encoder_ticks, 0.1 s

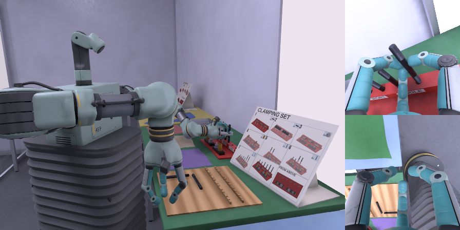R joints 110 53 -105 104 -112 106 20, 481 -301 160, 1 0 -100, -100 8 -1, 25, tips 0 -21 147, 18 11 147, -18 10 147. L joints 64 74 -98 114 12 -96 -125, 532 549 99, 79 60 -14, 61 -79 0, 8, tips 0 18 132, 5 -5 132, -10 -5 131. Torso joints 302. Base. Camera 707 -835 486, -34 92 -20, 94 34 -3
3298,2653,851,3229,769,3256,2271,25,0,-21,147,18,11,147,-18,10,147,2777,2894,934,3348,2180,951,623,8,0,18,132,5,-5,132,-10,-5,131,302,0,0,2048

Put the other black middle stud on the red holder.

3298,2653,851,3229,769,3256,2271,26,0,-21,147,19,10,147,-18,10,147,2776,2894,933,3346,2178,954,623,0,0,10,127,2,3,127,-10,-1,130,302,0,0,2048
